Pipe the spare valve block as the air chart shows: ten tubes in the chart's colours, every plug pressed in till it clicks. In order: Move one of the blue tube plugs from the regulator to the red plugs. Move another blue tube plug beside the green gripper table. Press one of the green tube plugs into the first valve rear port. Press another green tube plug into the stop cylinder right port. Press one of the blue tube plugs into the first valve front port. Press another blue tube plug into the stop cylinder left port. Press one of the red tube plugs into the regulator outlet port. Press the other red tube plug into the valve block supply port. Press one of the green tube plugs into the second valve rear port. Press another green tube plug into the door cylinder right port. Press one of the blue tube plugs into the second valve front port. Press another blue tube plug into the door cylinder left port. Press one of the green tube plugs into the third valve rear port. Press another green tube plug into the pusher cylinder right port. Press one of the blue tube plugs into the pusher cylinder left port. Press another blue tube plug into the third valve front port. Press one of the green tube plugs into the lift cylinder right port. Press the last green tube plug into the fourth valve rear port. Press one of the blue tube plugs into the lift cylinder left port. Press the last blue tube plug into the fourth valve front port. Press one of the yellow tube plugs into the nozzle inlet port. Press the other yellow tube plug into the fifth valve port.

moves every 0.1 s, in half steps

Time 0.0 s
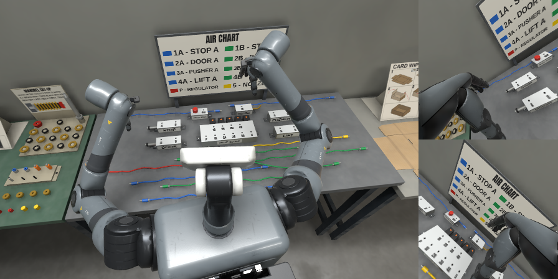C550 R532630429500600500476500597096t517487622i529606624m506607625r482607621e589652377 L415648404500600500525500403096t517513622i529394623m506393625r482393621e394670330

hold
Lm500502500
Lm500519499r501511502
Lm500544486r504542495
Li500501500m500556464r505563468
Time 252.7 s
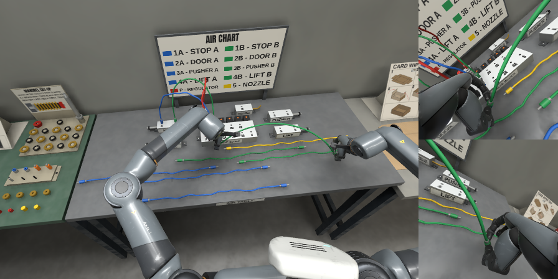C550 R624691386496600500533501594001t517534607i525557609m506545563r486543556e656635282 L502689401503599490503490401001t516467608i525444610m506455563r486457555e437637319

hold
hold
hold
hold
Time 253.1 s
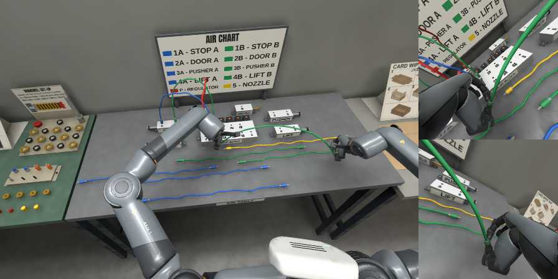C550 R624691386496600500533501594001t517534607i525557609m506545563r486543556e656635282 L502689401503599490503490401001t516467608i525444610m506455563r486457555e437637319

hold
R490498501502502502500 L494500500500498498500
R476498504504502506500 L484498499502494494500
R451496508505504510500 L468496496505488488500
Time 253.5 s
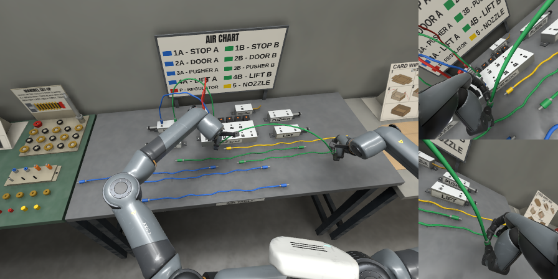C550 R622691387494600502534501594001t517534607i525557609m506545563r486543556e656635283 L501689401505599491504491401001t516467608i525444610m506455563r486457555e436637318

R429494513507506513500 L454494495509482485500
R407492517509506517500 L440494496512478479500
R390492520511508521500t503511495i499489492e481474547 L430494495512474477500
R384492522510510523500t503513494i499487491e472470556 L424494494512470475500
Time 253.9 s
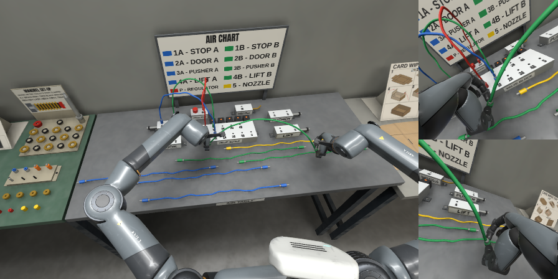C550 R602689390482598508538500592001t517534607i525558609m506545563r486543556e653631291 L489688400520598501519497402001t516467608i525444610m506455563r486457555e426638308

R380490523512510523500t504515492i499485489e468470560 L424494492510470475500
R380494521510512523500t504518491i499483488e461474565 L424494492510470477500
R380492521510512523500t505520489i499481486e453474567 L424492494510468479500
R380492521509512521500t505522488i498479484e443474570 L424494494509468481500
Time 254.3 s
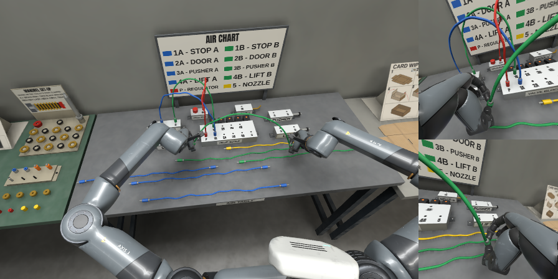C550 R576687395467593517546500589001t517534607i525557609m506545563r486543556e644625305 L473687399535593515541499409001t516467608i525444610m506455563r486457555e417639295

R380492523509512521500e435476571 L424492494509468481500
R378492523509512521500 L424494492507468480500
R380492523507514519500 L426494493507466482500
R382492523505514516500 L428494495505468484500
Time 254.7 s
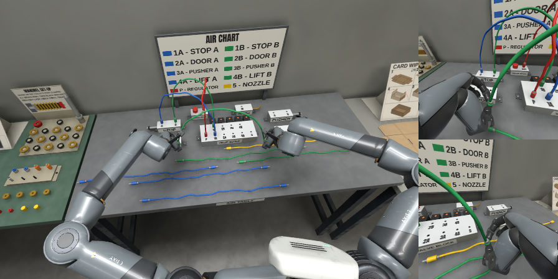C550 R553686400457587524553502585001t516534607i525558609m506545563r486543556e629621320 L459685398542586528559498419001t516467608i525444610m506455563r486457555e412638285

R388492528505512516500 L432492499505470484500
R403494539505510514500 L441496508505474486500
R420496552505508512500e423508541 L453498517503480490500
R445500568503506508500e433514535 L466500530500486494500
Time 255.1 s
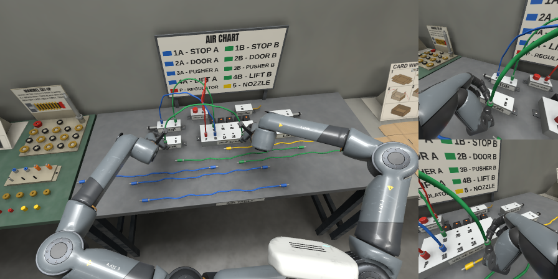C550 R530684408450581531560506580001t516534607i525558609m506545563r486543556e611622331 L445684399544580540574493433001t516467608i525444610m506455563r486457555e411639281

R466504582504504504500 L481504541500492498500
R478508589504500504500 L495508548500496498500
R482512587502500504500 L502512550498498496500
R479518575499500508500 L513518547501500492500
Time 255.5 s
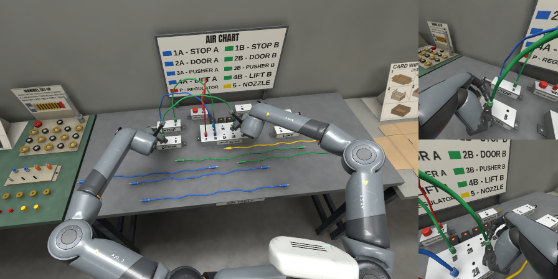C550 R521686427448579533561508579001t516534607i525558609m506545563r486543556e599629338 L441685410544579542578490438001t516467608i525444610m506455563r486457555e413641289

R472522558499500510500 L523524542503500490500
R467526542499500512500 L530528534503498490500i499512492r500500501
R466526530499500512500 L534528529503498490500e514512531
R470524520 L530524522503500492500e512508525
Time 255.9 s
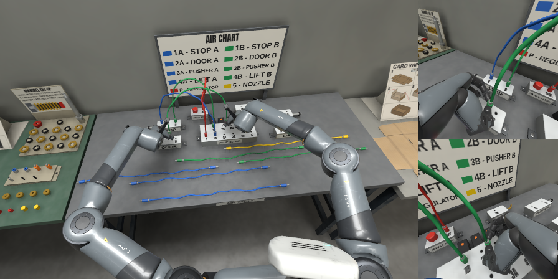C550 R513691437441575531560514579001t516534607i525558609m506545563r486543556e590639342 L448691418550575543577485438001t516467608i525444610m506455563r486457556e416644297

R477518514500500504500 L525518516i499511493e511504519
R483510507t506520489i499480485 L515510509
R494506504t506516492i499484488m500500499r500500499 L508504505
R498502502t505511494i499487491m500501498r500501498 L504502502
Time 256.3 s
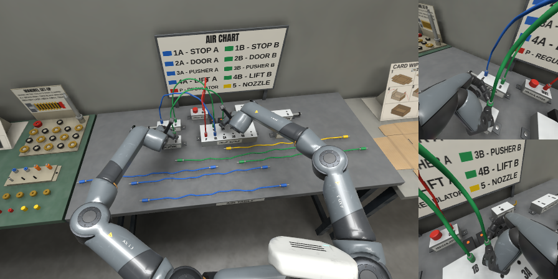C550 R509694439440574531560516579001t516534607i525558609m506545563r486543556e585642343 L451694421551574544576484437001t516467608i525444610m506455563r486457556e418645300

Rt504509496i499489493r500501499 L502502500
R500500500m500501500
Ri499490493m500499501r500500501
hold
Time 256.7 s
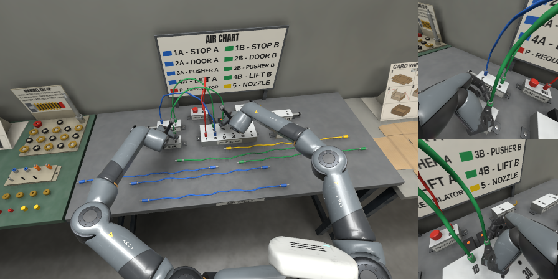C550 R508694439440574531560515579002t518533607i525557609m506546562r486544555e585642343 L451694421551574544576484438001t516467608i525444610m506455563r486457556e418645300

hold
hold
R500504502506500494500 L500502500502500502500
R498508502511500489500 L500504500502500504500
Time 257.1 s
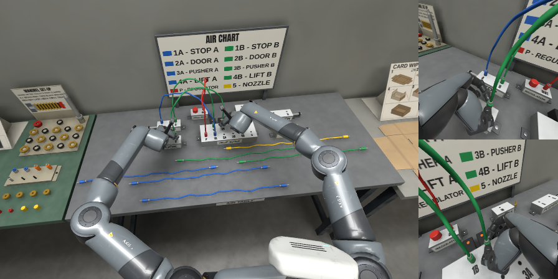C550 R509694439441574532560513579001t518533607i525557609m506545563r486544556e585642343 L451694421551574544577485438001t516467608i525444610m506455563r486457556e418645300

R496508500509500491500 L500504500
R498508500 L500504500
R500506500 L500504498
R502506500 L502504498
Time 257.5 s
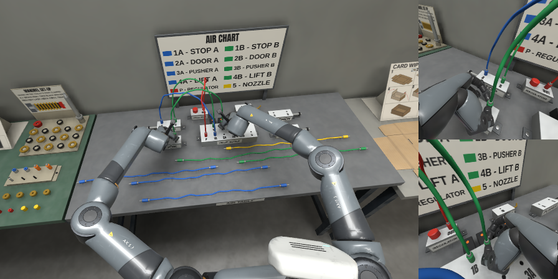C550 R508696440444575535560508579001t518533607i525557609m506545563r486544556e583642343 L451695421550574544577486437001t516467608i525444610m506455563r486457556e418645301

R502504500 L500506500
R502506500 L500506500
R502510500 L500508500
R502512498t502511495i499489493r500499500 L500508500
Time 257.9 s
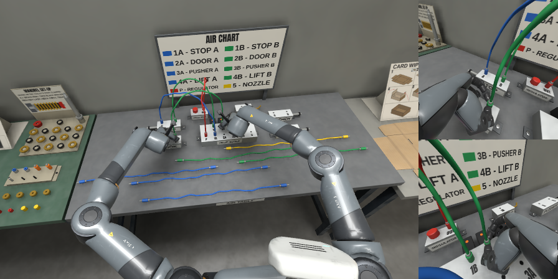C550 R508697440444575535560508579002t518533607i525557608m506545563r486544556e583642343 L451697421550574544577486437001t515467608i525444610m506455563r486457556e418646301

Rt502513494i499487492
Rt502516492i499485490 L500504500
Rt503518491i499483488 L500504500t503486493i499513491
Rt503520489i499481486 Lt504484491i499515489
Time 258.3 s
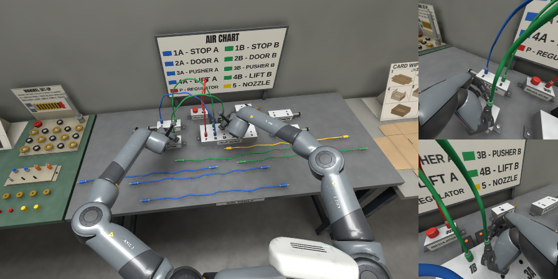C550 R509698439444575535560507579001t518533607i525557608m506545563r486543556e583642343 L451697421550574544577486437001t516467608i525444609m506455563r486457556e418646301

Rt503522488i498480485 Lt504482490i499517488
Lt505479488i499519486
L500504500496500506500t505476486i498522483
L498508500489500513500
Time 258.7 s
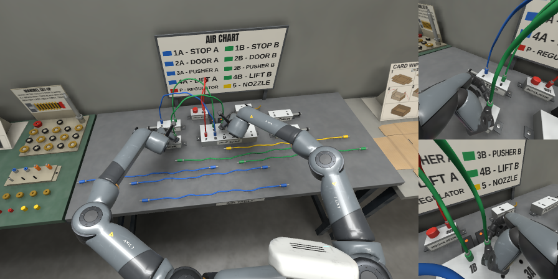C550 R508698439444575535560507579001t518533607i525557608m506545563r486543556e583642343 L451697421550575544577486437001t516467608i525444609m506455563r486457556e418646301

R502508500496500496500 L498512500487500517500
R504510500493502485500 L498516500487500517500
R504514500491502479500 L498518502491500511500
R502520502491502481500 L500522502496500506500
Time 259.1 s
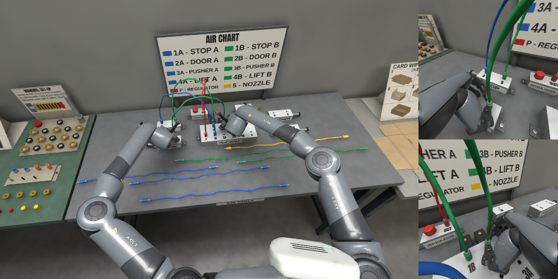C550 R509698439451580533561505579001t517534607i525557608m506545563r486543556e580643343 L451698421541583538578490438001t515467608i525444609m506455563r486457556e421645304

R502524502493502485500 L500524502
R500530502 L498524502496498502500
R500532504
L498522502
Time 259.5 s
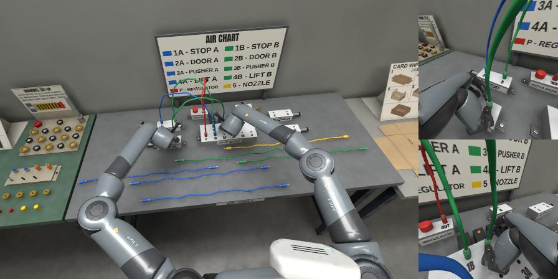C550 R509699439456584532562503578001t517533607i525557608m506545563r486543556e576644343 L451699421540583538579490439001t515467608i525444609m506455563r486457556e421645305

hold
hold
hold
hold
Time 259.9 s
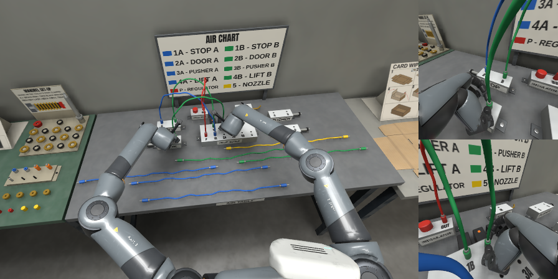C550 R509699439456584532562503578001t517533607i525557608m506545563r486543556e576645343 L451699421540583538579490439001t515467608i525444609m506455563r486457556e421645305

R500510500t503516492i499485490 L500508502500500500500t504482491i499516489
R500502500500500500500t501505498i500495498 L500500500t501495498i499505497
R500500500t500499500i500501500 L500500500t500501500i500499500
Rt500498500 Lt500502500
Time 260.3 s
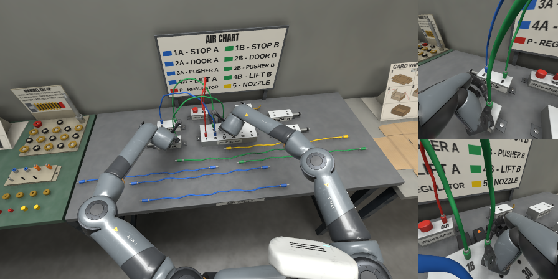C550 R509699439456584532562503578002t517532607i525558608m506545563r486543556e577644343 L451699421540583538579490439002t515467608i525444609m506455563r486457556e421645305

Rt500498500i500503500 Lt500503500i500498500
R500500500t500497500i500503500 Lt500503500i500497500
R504498498t500496500i500504500 L498496500t501506500i501492500m500501502r500501502
R508492497498500500500i500504500m500500501r500500501 L494492496500500498500t502504500m500501507r500502506
R513486493496500502500t500498500m500499506r500499505 L489486489t502502500m500501508r500503507
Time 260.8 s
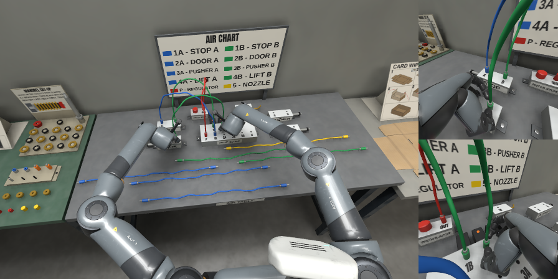C550 R510699439456584532562503578008t517529607i525562608m506545563r486543556e578643343 L451699421540583538579490439009t515472608i525438609m506455564r486458557e421645304

R519478489494500504500m500498507r500499506 L483482485m500501507r500502506
R529470486495500508500m500499508r500499505 L477470480500500496500m500500505r500501505
R536462481497500512500m500500506r500499505 L472462476503500492500m500500504r500500503
R538458469501500516500i500501501m500501505r500499505 L470458468507502486500t500499499
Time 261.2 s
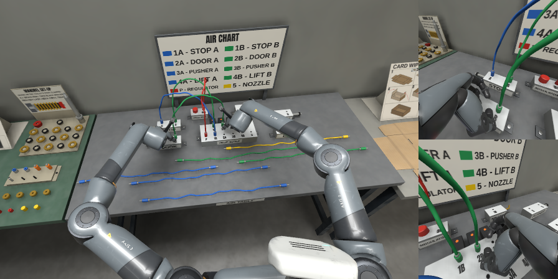C550 R515693436451582529562509578009t517528607i526564608m506543572r487541563e587638342 L446693416543582539578488439011t517473608i526435609m506456573r487460566e417643298

R538456453503498518500 L471456460509502485500
R533462430503498516500e584450470 L478464450509500487500r500500501
R528472412503500510500 L488472443507500490500i500501499
R523484401500498500500 L494484439502502500500
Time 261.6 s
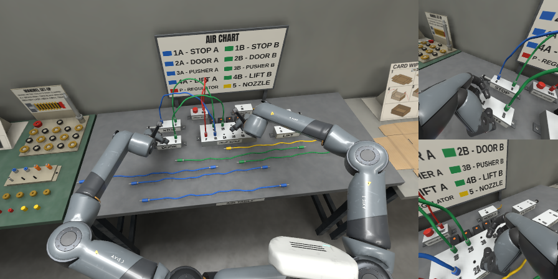C550 R522685422442575531561514578010t517528607i526565609m506544575r487541566e605628336 L442685406550575544577485438010t517472607i526435609m506456575r487460567e412641285

R521496403497496490500 L494492441495504510500
R522504421494492475500 L488502449490506521500
R524508440493490463500 L481508455486510531500
R527512456489486455500 L475512460481512541500
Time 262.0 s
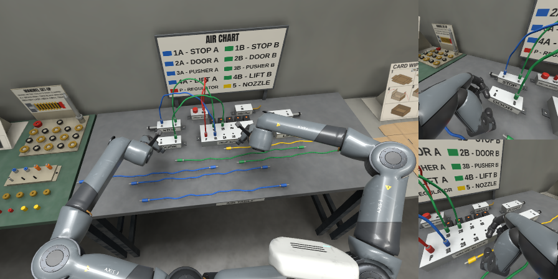C550 R528685404453584527558507581010t517528607i526565609m506544575r487541567e611621331 L439685394540584537576492435009t517472607i526436609m506456575r487460567e410638276

R529516466488486449500 L469514462479512547500
R530518472488484445500 L469516464478512551500
R530518474488484443500 L468516466478514551500
R530516476490484443500e460480501 L468516466476514552500
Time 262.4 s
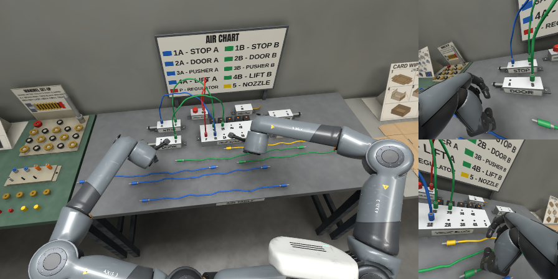C550 R536689397487598516549492587010t517528607i526565609m506544575r487541567e606618330 L431689386510597520569508428009t517472607i526436609m506456575r487460567e411637275

R530516476490484443500e456480501 L467518463476514552500
R530516474488484445500 L469518464478514551500
R528518474488484445500 L469518464478512551500
R528518474490484445500 L471518464478512553500
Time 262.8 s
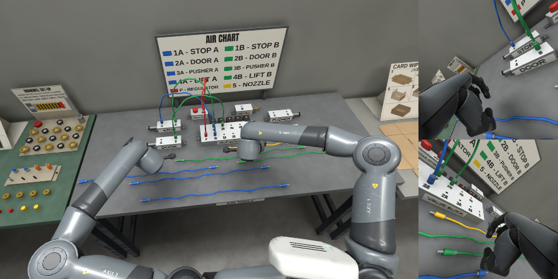C550 R544693392527596509532482593010t517528607i526565609m506544575r487541567e598615331 L423692377473596505556519420009t517472607i526436609m506456575r487460567e411637275

R528518474490484445500 L470518466478514553500
R528518474490486445500 L470518466478514551500
R528516476490486447500 L470518466478512549500
R524514480491488455500 L474516470481510543500e502498504
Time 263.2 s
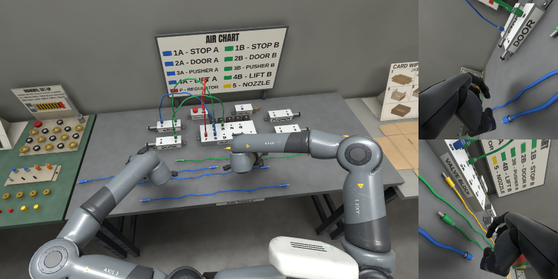C550 R551696386562578508514480597010t517528607i526565609m506544575r487541567e588614331 L415696369440579494539524411009t517472607i526436609m506456575r487460567e410638275

R519512481493490463500 L482512477485508535500
R513508487496492476500 L489506485490506523500
R507506492497496486500 L493506489493502512500
L496504494498500506500
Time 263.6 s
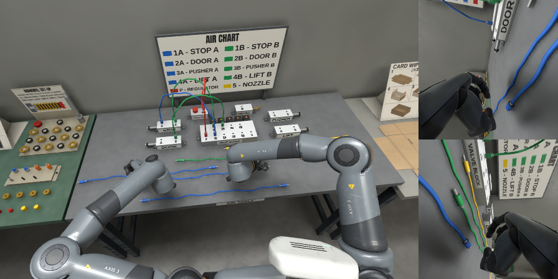C550 R555697384576565509504482598010t517528607i526565609m506544575r487541567e583614331 L411697365426566491531523408009t517472607i526436609m506456575r487460567e411638276

R502502500500500498500 L498502498498500504500
R502500500
hold
R500498500500500500500
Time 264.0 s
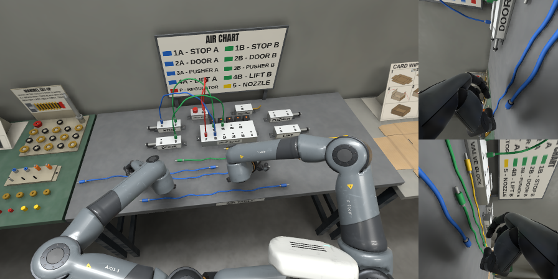C550 R555698384576564509504482598010t517528607i526565609m506544575r487541567e583614331 L411697365425565491531522407009t517472607i526436609m506456575r487460567e411638276

hold
R500502500 L500502500500502500500
R500514500500498500500 L500510498502504500500
R502526500500496500500 L500522498502504500500
R502538500500496500500 L500536500500506500500
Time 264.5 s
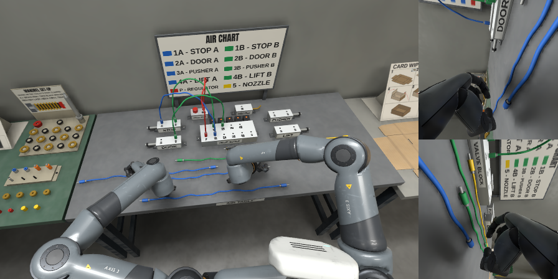C550 R555699384576564510503482598010t517528607i526565609m506544575r487541567e582615332 L411699365424565492529523407009t517472607i526436609m506456575r487460567e410638276

R502546500498496500500 L500546500500506500500
R502544500 L500542500
R502534500 L502534498
R500520500 L500520500
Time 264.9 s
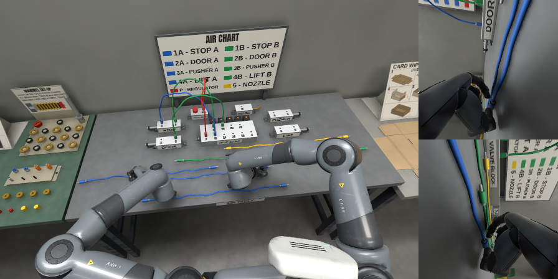C550 R556709384576564511501483598010t517528607i526565609m506544575r487541567e580620335 L411708365424565495526523406009t517472607i526436609m506456575r487460567e410640278

R500512500 L500512498
hold
hold
Lt501501501
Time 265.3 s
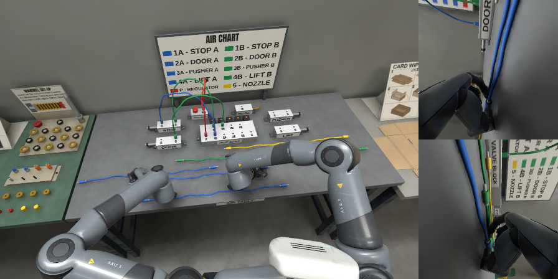C550 R556710384576564511501482598010t517528607i526565609m506544575r487541567e580621335 L411710365424565495526523406009t516472607i526436609m506456575r487460567e410641279

hold
Rt500502500i500497500 Lt501498500i500502500
Rt500505500i499495500 L500502502t501496500i500504500
Li500504500
Ri499495500 Li500505500
